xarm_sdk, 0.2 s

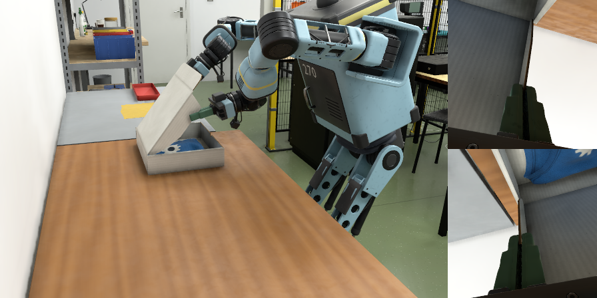R 549 -218 205, 73 1 -68, 2 100 3, 2. L 560 63 177, 97 4 -24, -5 100 -3, 3. Base. Camera 835 1349 561, -26 -90 -35, -96 28 0
right.set_servo_cartesian([549.0, -218.3, 205.1, 177.6, 47.2, 177.2])
right.set_gripper_position(18)
left.set_servo_cartesian([559.8, 63.1, 177.4, -173.5, 75.9, -170.9])
left.set_gripper_position(20)
base.move(0.0, 0.0, 0.0)

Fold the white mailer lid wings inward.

right.set_servo_cartesian([536.6, -219.1, 188.4, 176.9, 51.9, 176.7])
right.set_gripper_position(23)
left.set_servo_cartesian([552.0, 65.2, 164.4, -168.4, 81.0, -165.3])
left.set_gripper_position(24)
base.move(0.1, 0.1, 0.0)
